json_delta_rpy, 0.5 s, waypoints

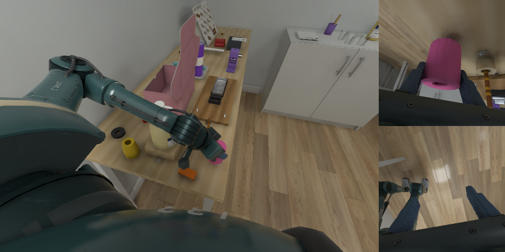R 388 -341 228, -1 0 -100, 28 -96 0, 84. L 420 159 78, 55 -24 -80, 39 92 0, 57. Base. Head 35 46. Camera 95 47 532, 57 40 -72, 58 -81 0

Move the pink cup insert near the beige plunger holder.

{"right": {"position": {"x": -0.1, "y": 0.0, "z": -0.1}}, "left": {"position": {"x": -0.1, "y": -0.2, "z": -16.6}, "rotation": {"roll": 0.0, "pitch": 0.0, "yaw": 0.1}, "grip": 0.46}, "base": {"forward": 0.0, "left": -0.2, "turn_left": 0.0}, "head": {"pan": -0.1, "tilt": 0.0}}
